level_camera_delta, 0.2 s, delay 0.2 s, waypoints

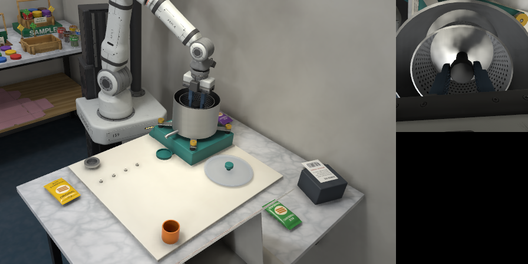R 55 687 1244, 0 100 0, 89 0 -45, 36. Base. Camera 872, 5 55 84, 100 -9 0

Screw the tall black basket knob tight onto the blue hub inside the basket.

R497500505500500501510 B500500500
